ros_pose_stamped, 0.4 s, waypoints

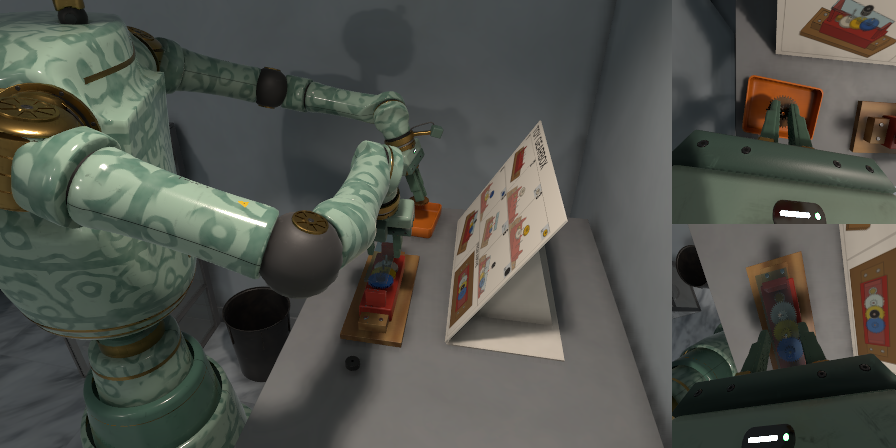R 506 -15 109, 12 30 -95, 92 -38 -1, 39. L 647 239 81, 32 -17 -93, -51 -86 -1, 12. Base. Camera 349 -767 623, 8 86 -51, 99 -12 -6
right_pose: {position: {x: 0.5061, y: -0.0153, z: 0.1088}, orientation: {x: -0.821, y: -0.547, z: -0.136, w: 0.094}}
right_gripper: {position: 0.0392}
left_pose: {position: {x: 0.6472, y: 0.2386, z: 0.0808}, orientation: {x: 0.948, y: -0.259, z: 0.179, w: 0.043}}
left_gripper: {position: 0.0124}
base: {forward: 0.0000, left: 0.0000, turn_left: 0.000}

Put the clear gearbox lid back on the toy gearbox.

right_pose: {position: {x: 0.5055, y: -0.0162, z: 0.0999}, orientation: {x: -0.821, y: -0.547, z: -0.136, w: 0.090}}
right_gripper: {position: 0.0292}
left_pose: {position: {x: 0.6472, y: 0.2386, z: 0.0809}, orientation: {x: 0.948, y: -0.259, z: 0.179, w: 0.043}}
left_gripper: {position: 0.0000}
base: {forward: 0.0001, left: -0.0001, turn_left: 0.000}
